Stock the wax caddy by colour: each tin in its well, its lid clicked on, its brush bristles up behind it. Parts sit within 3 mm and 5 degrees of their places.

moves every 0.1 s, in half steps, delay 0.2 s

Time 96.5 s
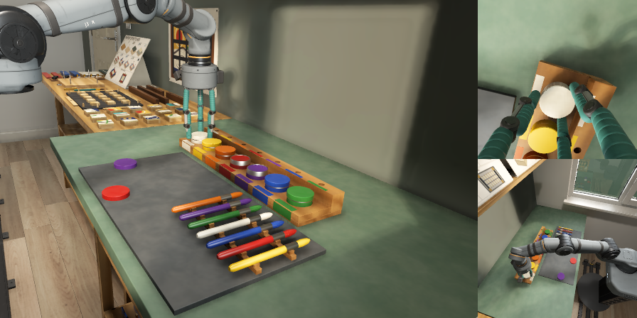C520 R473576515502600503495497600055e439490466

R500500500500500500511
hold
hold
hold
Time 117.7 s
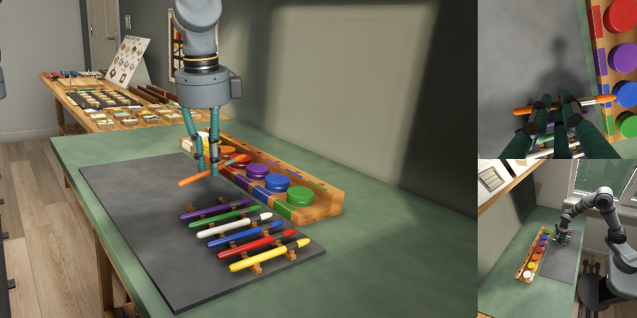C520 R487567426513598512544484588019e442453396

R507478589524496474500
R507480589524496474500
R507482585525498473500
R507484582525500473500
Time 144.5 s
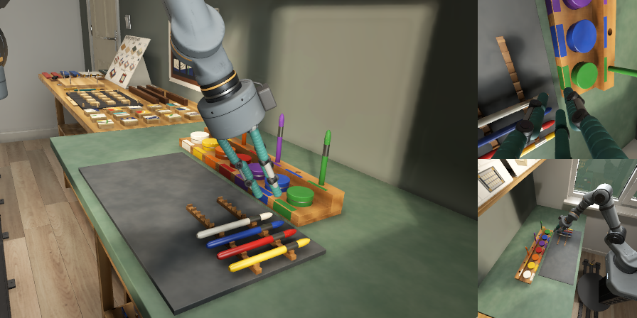C520 R514569405542590513536470588030e450455386

R472510477486500533500
R471512479486502533500
R470512481488502534500
R472512480490504534500
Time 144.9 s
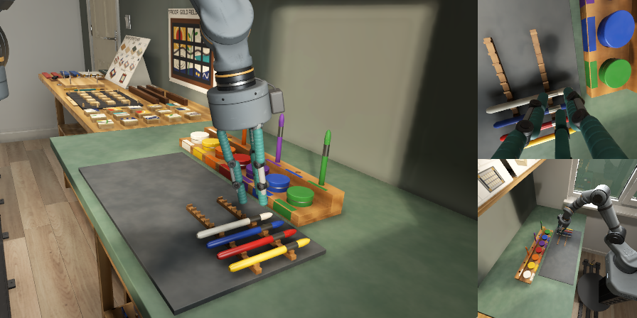C520 R508570401522597504540488591030e452457387

R472512480492506530500
R476512482494504522500
R480510486498502512500
R489506491497502505500
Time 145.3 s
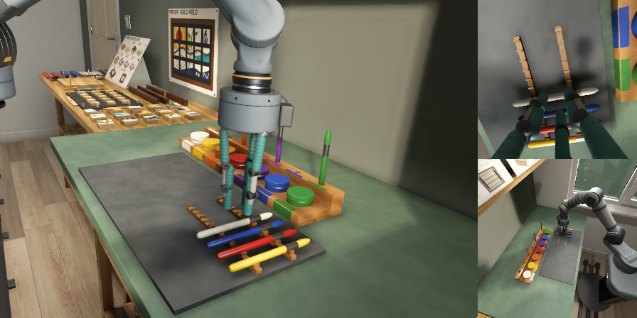C520 R501573396495600496544506590030e459462389

hold
hold
R500506500
R500514500
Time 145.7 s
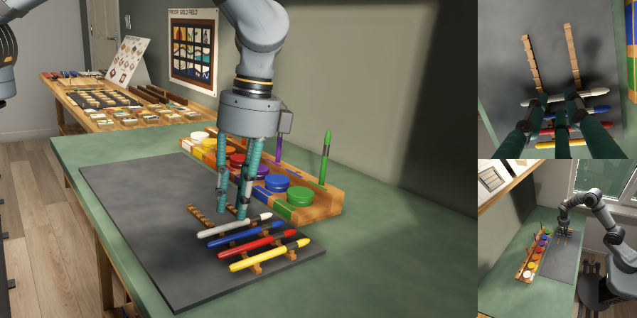C520 R499574394491599495544509589030e461464389

R500522500
R500524500
R500522500
R500518500
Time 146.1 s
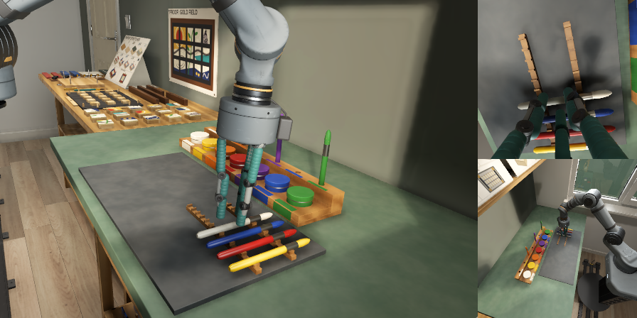C520 R499577394491599495544509589030e462465389

R500512500
R500506500
hold
hold
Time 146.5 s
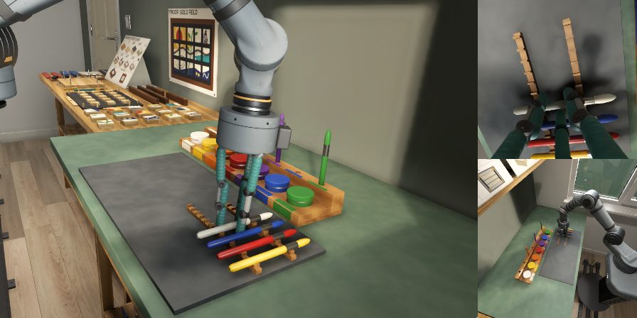C520 R499581394491599495544509589030e464468389

R500500500502500501470
hold
hold
hold
hold
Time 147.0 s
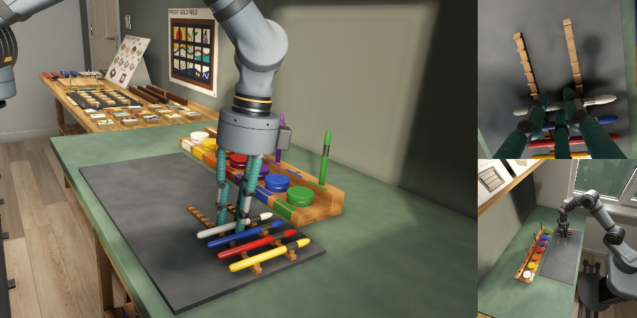C520 R499581394491599495544508589025e464468389

hold
hold
hold
R500498500
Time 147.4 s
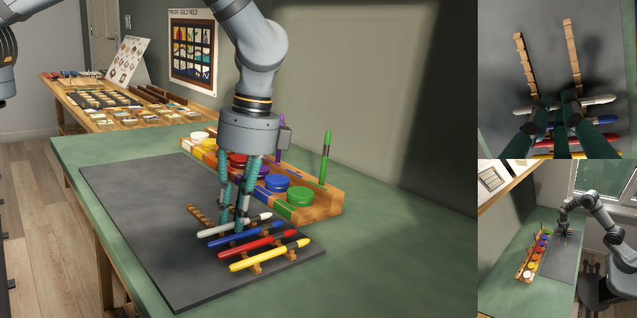C520 R499581394491599495544508589019e464468389

R500486500
R499470502499500497500
R497452514501496494500
R492444530502492492500
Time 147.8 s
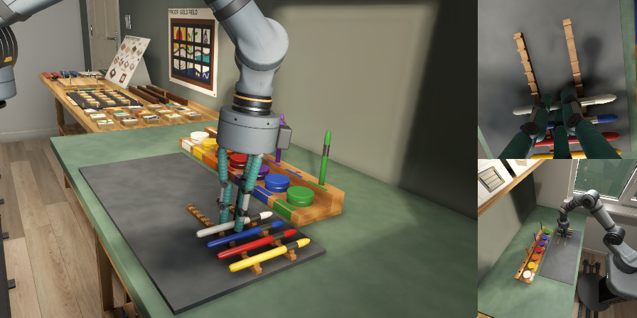C520 R499580394491600495544508589019e463467389

R485450558505486491500
R479462587508480491500
R474472603509478489500
R472480606511478488500e462482534
